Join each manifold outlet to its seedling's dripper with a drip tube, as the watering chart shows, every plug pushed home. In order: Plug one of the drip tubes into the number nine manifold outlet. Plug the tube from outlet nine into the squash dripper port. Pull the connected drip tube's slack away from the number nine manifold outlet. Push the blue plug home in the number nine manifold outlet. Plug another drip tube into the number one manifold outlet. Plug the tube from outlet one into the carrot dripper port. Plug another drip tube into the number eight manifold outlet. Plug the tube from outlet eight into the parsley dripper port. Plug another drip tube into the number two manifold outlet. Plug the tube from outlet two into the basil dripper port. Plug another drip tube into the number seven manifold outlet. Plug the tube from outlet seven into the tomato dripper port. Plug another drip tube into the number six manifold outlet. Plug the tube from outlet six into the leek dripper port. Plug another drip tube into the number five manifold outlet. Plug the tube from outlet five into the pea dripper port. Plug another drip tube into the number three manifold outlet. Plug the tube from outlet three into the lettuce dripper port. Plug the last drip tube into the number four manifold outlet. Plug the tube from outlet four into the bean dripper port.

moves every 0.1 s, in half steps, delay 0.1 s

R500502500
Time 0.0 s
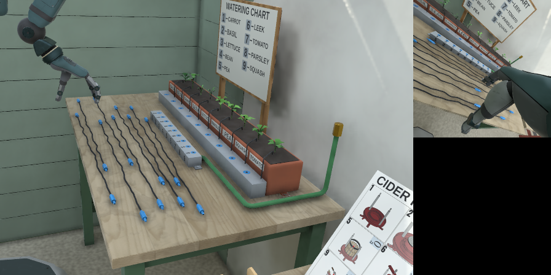C523 R402599553500600500599500512096t515488623i521606624m504606625e416470551

B499500506
B497500521
B495500539
R498502500 B494500551
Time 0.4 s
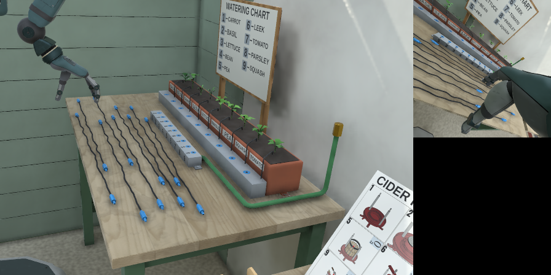C523 R401599555500600500599500516096t515488623i521606624m504606625e415470553

B494500553
B495500544
B497500527
B501500513
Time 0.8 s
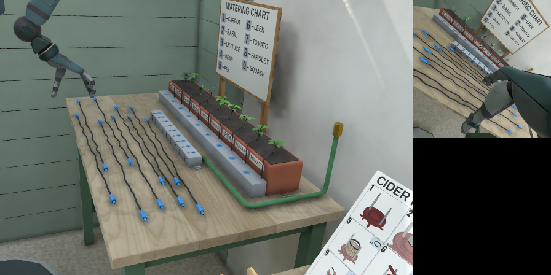C523 R394599564500600500596500530096t515488623i521606624m504606625e409470564

B509500518
B518500533
B525501545
B525501545
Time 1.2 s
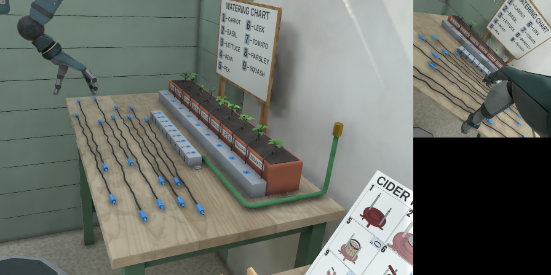C523 R395599574500600501593500537096t515488623i521606624m504606625e409470573

B518500534
B508500515
hold
hold
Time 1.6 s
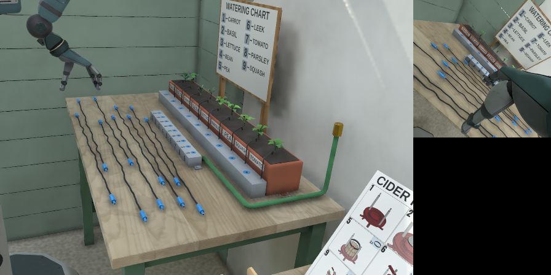C523 R394599585500600500590500544096t515488623i521606624m504606625e409470588

hold
hold
R500502500
hold
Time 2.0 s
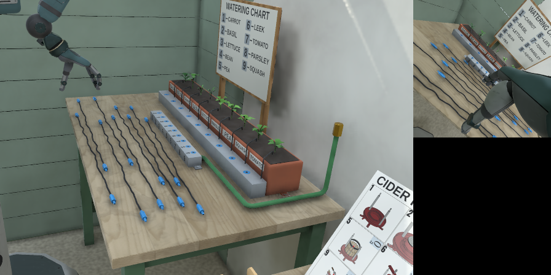C523 R394599585500600500590500544096t515488623i521606624m504606625e409470588

hold
hold
hold
Ri499500500m500493500
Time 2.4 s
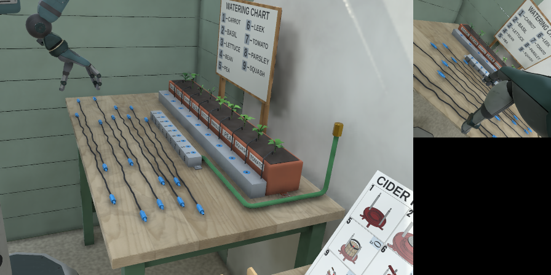C523 R394599585500600500590500544096t515488623i521606624m504606625e409470588

Ri497500500m500467494
Ri495500500m501444473
Ri495500500m502447456
Rm502469459
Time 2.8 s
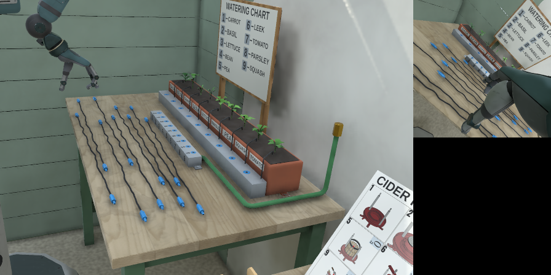C523 R394599585500600500590500544081t515488623i518605624m504562611e409470588

hold
Rm500497491
Rm500500494
hold
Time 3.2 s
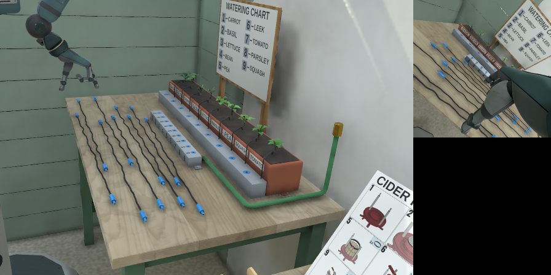C523 R394599585500600500590500544071t515488623i515605624m506543578e409470588

hold
hold
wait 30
R519494525505502503500
R538484550509506506500
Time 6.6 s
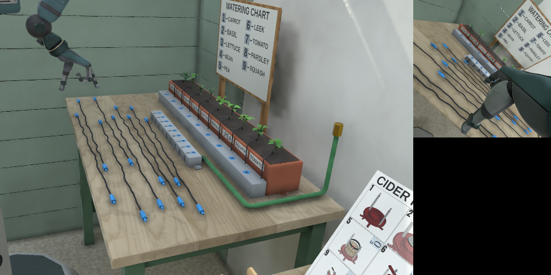C523 R394599585500600500590500544072t515488623i515605624m506544574e409470588

R542478561512508508500
R541476567514510510500
R550472578516514511500
R560466590517516513500
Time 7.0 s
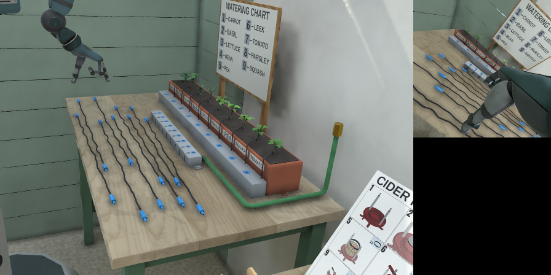C523 R403595597494599509592502539072t515488623i515605624m506544574e402459591

R566464597517518513500
R566466599517520513500
R563470594517518513500
R559472586514516511500
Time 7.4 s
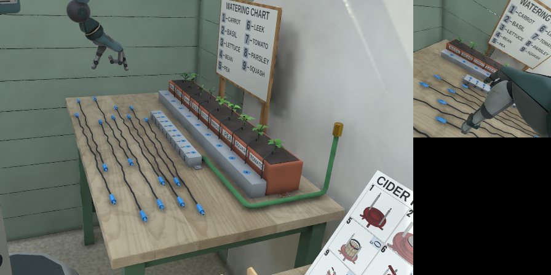C523 R418586621486596524597508525072t515488623i515605624m506544574e393447594

R551480574510512508500
R540488560507506505500
R527496544
R518500531
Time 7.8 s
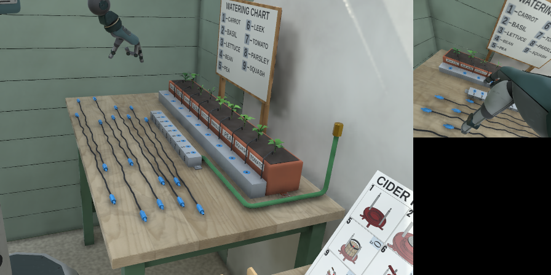C523 R427582635483593531598512518072t515488623i515605624m506544574e391446596

R511502514
hold
R500502500
hold
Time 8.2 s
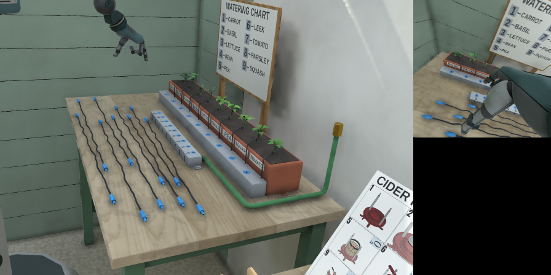C523 R430582639483593532598512519072t515488623i515605624m506544574e391447597

R500502500
hold
hold
R500504500
R500504500
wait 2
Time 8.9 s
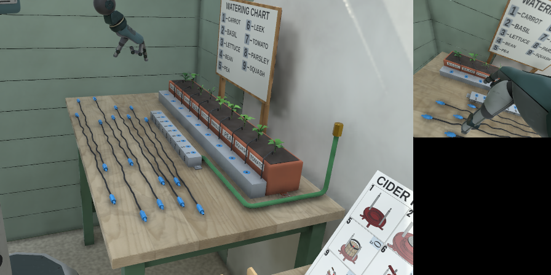C523 R430582639483593532598512519072t515488623i515605624m506544574e391448597

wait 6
R500504500
R500512500e498506498
R500524500e498518498
R500534500e498528498
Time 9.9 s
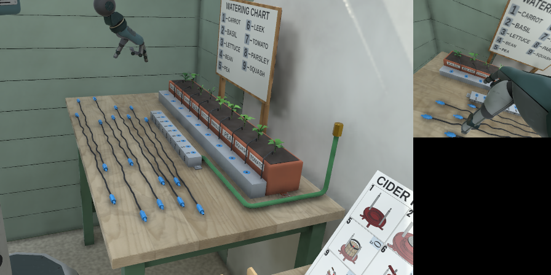C523 R430584639483593532598512519072t515488623i515605624m506544574e392449597

R500542500e500536498
R500552500e502544502
R500550500e502544502
R500544500e500538500
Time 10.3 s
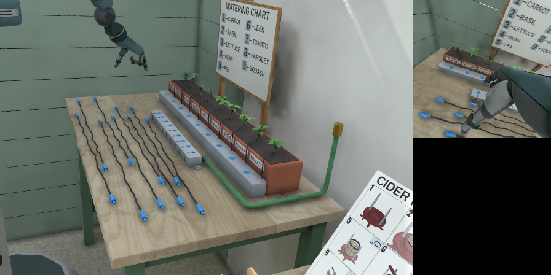C523 R430593639483593532598512518072t515488623i515605624m506544574e392457597

R500542500e498536498
R500542500e498538498
R500544500e498538498
R500544500e498538498
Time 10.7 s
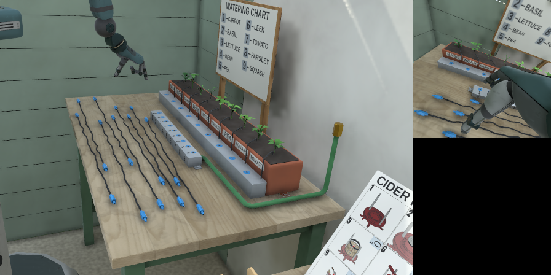C523 R430602639483593532598512519072t515488623i515605624m506544574e392467598

R500544500e498540498
R500544500e498540498
R500546500e498540498
R500548500e500542500
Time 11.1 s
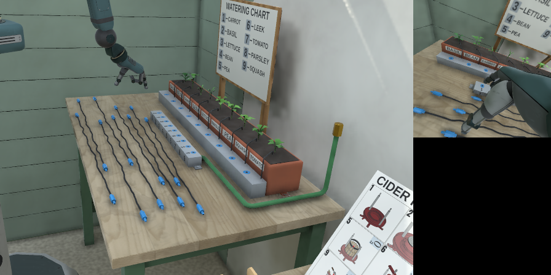C523 R430612639483593532598512519072t515488623i515605624m506544574e392476598

R500546500e500540500
R500542500e498536498
R500542498e498536498
R500542498e498536498
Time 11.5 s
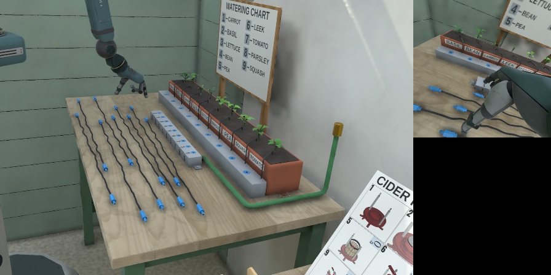C523 R430621639483593532598512519072t515488623i515605624m506544574e392485598

R500542500e498538498
R500542500e498538498
R500538500e495532497
R500528500e493524495
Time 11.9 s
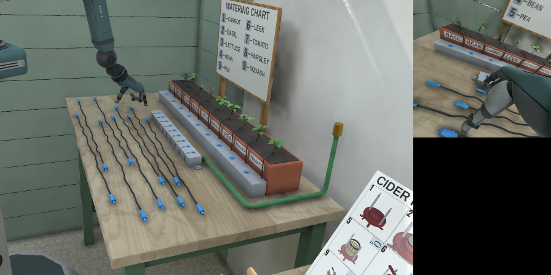C523 R430630639483593532598512518072t515488623i515605624m506544574e392494598

R500516500
hold
hold
hold
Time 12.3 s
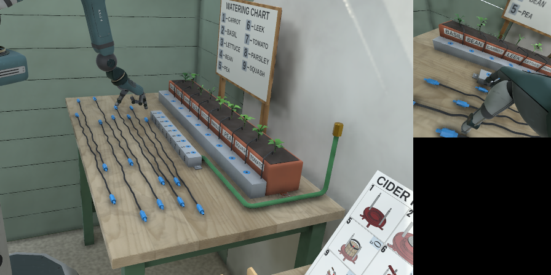C523 R430632639483593532598512518072t515488623i515605624m506544574e391498597

hold
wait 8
R504510501
R508520500
R512532500
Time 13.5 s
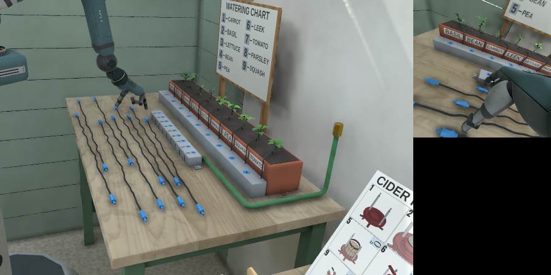C523 R430633639483593532598512518072t515488623i515605624m506544574e392499597

R515538501500502500500
R512540500
R508536498
R502526500
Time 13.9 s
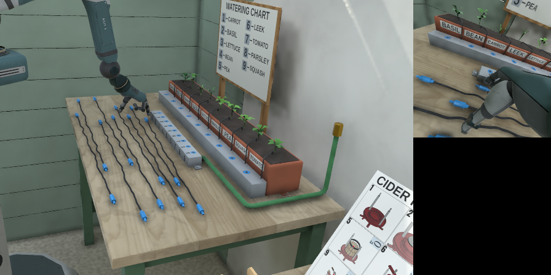C523 R433640639483593532598512517072t515488623i515605624m506544574e395505599

R500516500
R489508494
R475504488500498500500
R471502487
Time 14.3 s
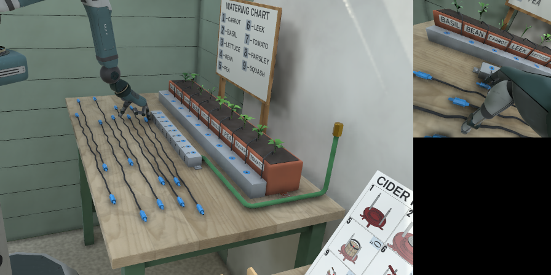C523 R432644639483593532598512517072t515488623i515606624m506544574e396508600

R469502488500498500500
R471502489500498500500
R471502489500498500500
R469502490
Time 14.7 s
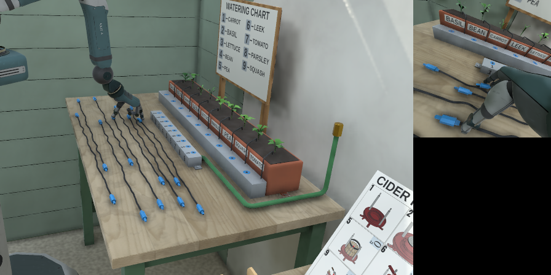C523 R426644636483593532597511519072t515488623i515606624m506544574e395507600

R472502491500498500500
R482504493
hold
R498502500
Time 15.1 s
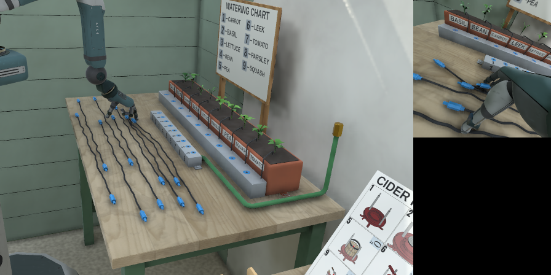C523 R421644634483593532597511520072t515488623i515606624m506544574e394506601

hold
hold
hold
hold
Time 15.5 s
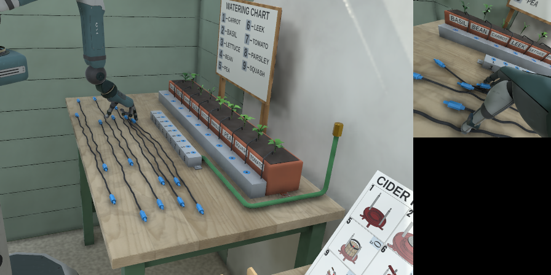C523 R420644634482593531597512520072t515488623i515606624m506544574e394506601

R502490502t500510501i500484501
R504478501t500512501i500482498
R512474498t500513501i500484496
R522480496499500496500t500510497i500486483
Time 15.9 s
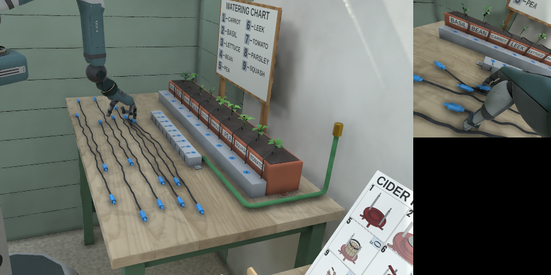C523 R421641634482593531597511520054t515497624i515589624m506544574e393502599

R529496492499502494500t500511491i501489485
R537510489501502494500t500513483i501490489
R536518487501502494500t500510485i501491497
R534520487499502494500t501511490i501488500
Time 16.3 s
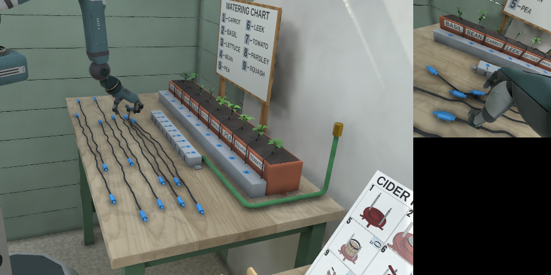C523 R427639633486594531598508520035t516510617i516577608m506544574e395503597

R533518490499500494500t501511496i501494500
R527516491499500494500t502511499i501494500
R517510493t500506500i500499499
Rt500501499i501493497m500500499
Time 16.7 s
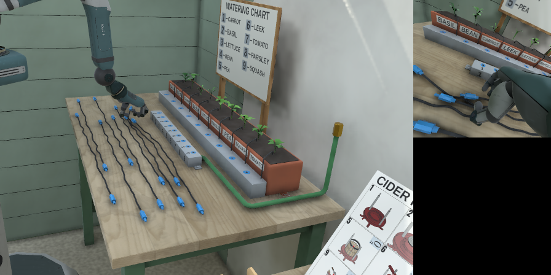C523 R434643630490595531598504519017t517523607i517567608m506544574e398507596

Rt500498500i500498500m500500501
Rt501502499m500500501
Rt501503500m500500501
Rt500505500
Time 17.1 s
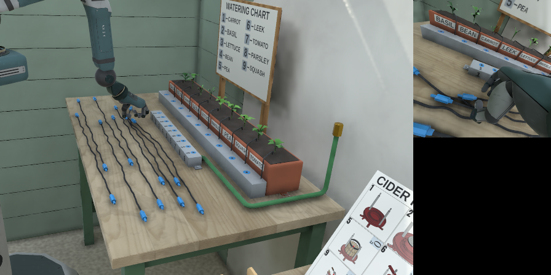C523 R435643630490595531598504519014t517525607i518564608m506543574e399508596

Rt500506498i501494497m500500499
Rt500502500i500500499m501500500
Ri500501500m501500500
Rm500500501
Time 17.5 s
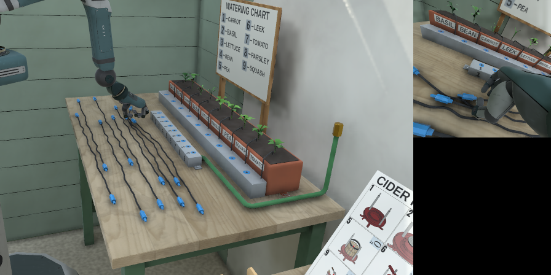C523 R435643630490595531598504519006t517531605i518561607m506543574e399508596

hold
Rt500499500
R499504504
R494514520500496500500
R490524531500494500500
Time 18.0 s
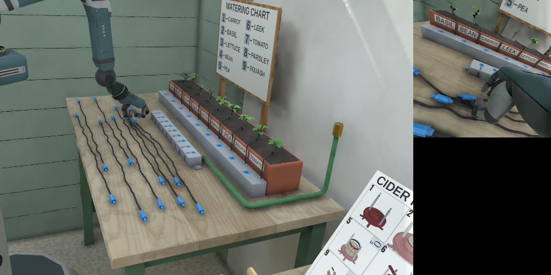C523 R434644630490595531598504519009t518530606i518564608m506543575e399508596

R493528526500494500500
R499526515
R512514512
R519508513
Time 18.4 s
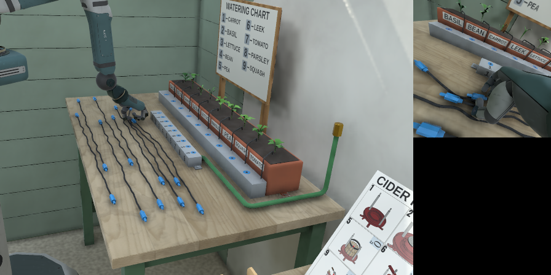C523 R433649635489595530597504523009t518529606i518564608m506543575e399513599

R511512506
R498518498
hold
hold
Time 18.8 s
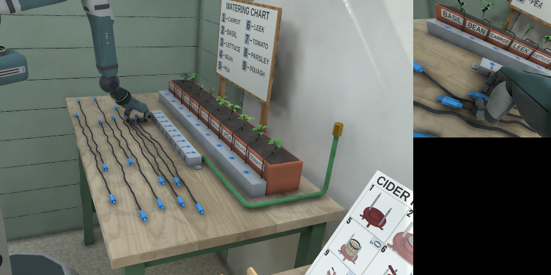C523 R435651637489595531597504523009t518530606i518564608m506543575e399516600

hold
hold
Rt499500502i500498500
Rt500503501i501495500
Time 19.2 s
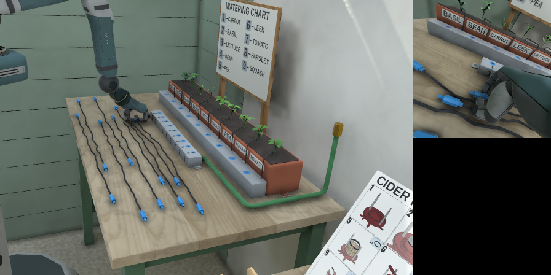C523 R435651637489595531597504523008t518530605i518564608m506543575e399516600

hold
Rt500504501i501495500
Ri500495500
Rt500499500i500499500
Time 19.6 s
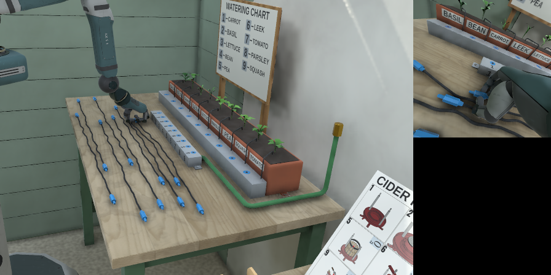C523 R435651636489595530597504523004t518532606i519560608m506543575e399516600

Rt500503498i500496498m500500498
Rt500507497i501493496m500500497
Rt501509496i502491495
Rm500500497
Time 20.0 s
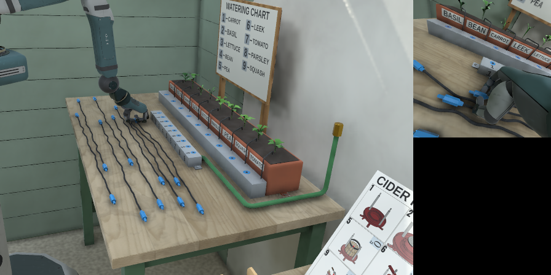C523 R435651636489595530597504523003t518533606i518558608m506543573e399516600

Rt500509496m500500497
Rm500500497
Rm500500497
Rt500509496i500492496m500500497
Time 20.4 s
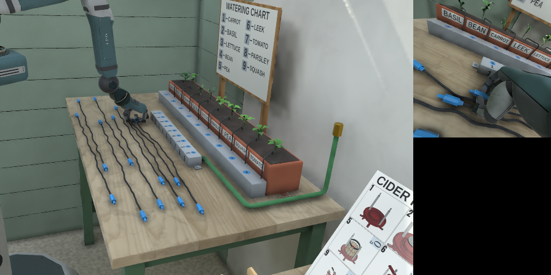C523 R435651636489595530597504523002t519534606i520557607m506543569e399516600

R502498498t500512494i501489494m500500497
R504486497m500500497
R505466493500500498500m500500497
R506446489499500496500t501512494
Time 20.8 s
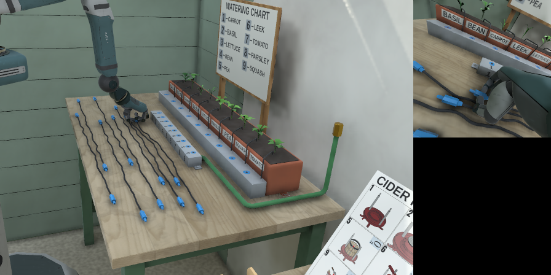C523 R435650636489595530597504522001t518534606i519557607m506543566e399514600

R514434475495490487500
R523426463487480474500m500501499
R534422455481472465500
R537426450476470460500
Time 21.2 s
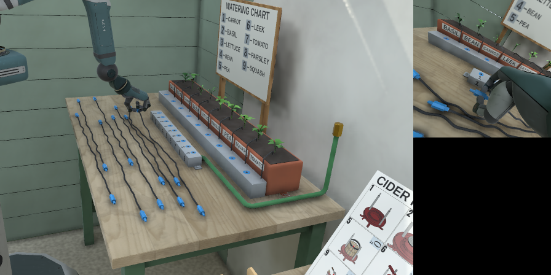C523 R439635631498597526595494530001t518534606i519557607m506544564e397502594

R542436441473470456500
R548444434469474455500
R559456424467478455500
R565470412465484458500
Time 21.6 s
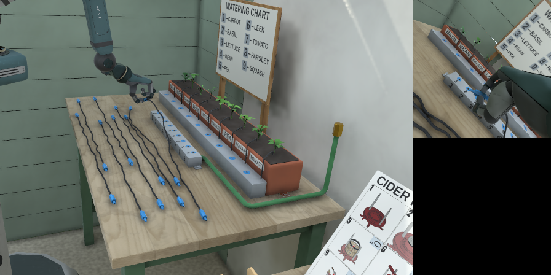C523 R448620618525596508581474553002t519534606i519557607m506544563e395492585

R567482406464490460500
R571490403462492462500
R573496403463496466500
R573502401463500468500
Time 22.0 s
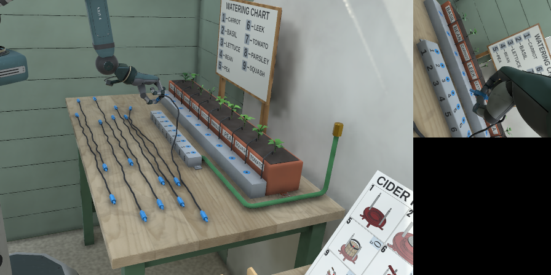C523 R464614598553584487567469568002t519534606i519557607m506544563e400492575

R573508401462502471500
R575510400462502473500
R575514400461504475500
R573520401461504477500
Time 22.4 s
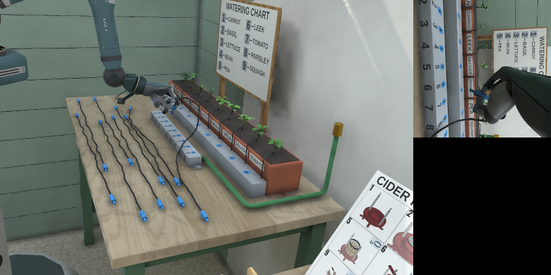C523 R480614576569564466560475576002t519534606i519557607m506544563e408500566

R568530408464504480500
R561540417466504484500
R546552440477504488500
R526562465491504494500
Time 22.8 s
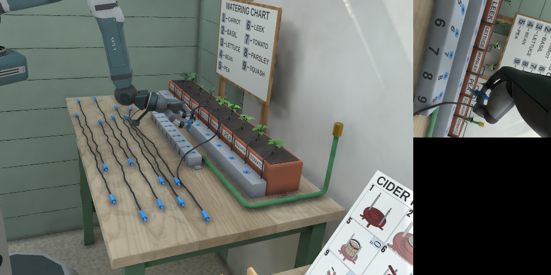C523 R495619556575542449560488579002t519534606i519557607m506544563e415513557

R511558484
R505542493
R502524498500500500500
hold
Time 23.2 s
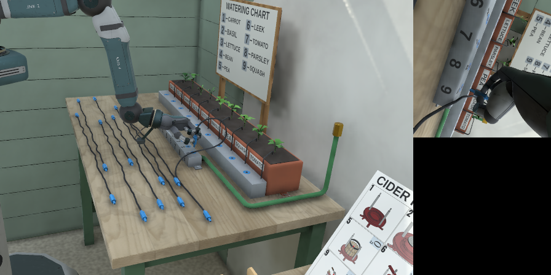C523 R499631550575537446561490578002t519534606i519557607m506544563e419526554

R500504500
hold
hold
hold
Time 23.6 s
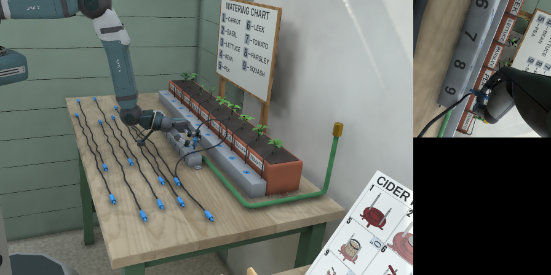C523 R499631550575537446561490578002t519534606i519557607m506544563e419527554

hold
hold
R498510500
R498516498500500500500
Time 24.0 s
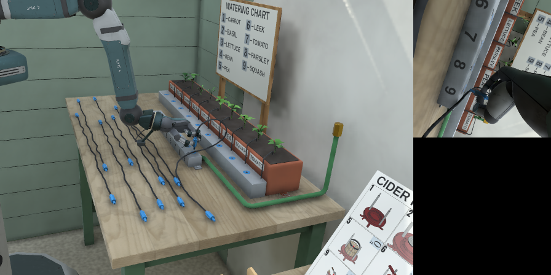C523 R499631550575537446561490578002t519534606i519557607m506544563e419527554

R498516498
R498514500
R498512502
R498510502498500500500
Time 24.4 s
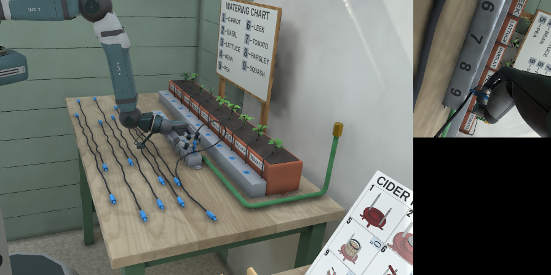C523 R499634550575537446561490578002t519534606i519557607m506544563e419529554

R498510502498500502500
R498510502498500502500
hold
hold
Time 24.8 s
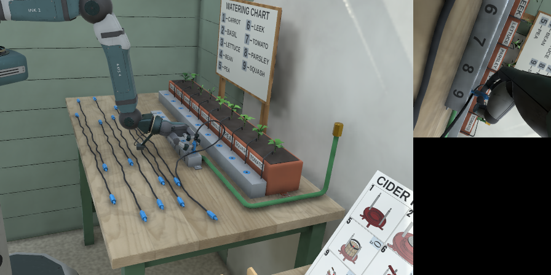C523 R498635551575537446561491579002t518534606i519557607m506544563e419530554

hold
hold
hold
hold
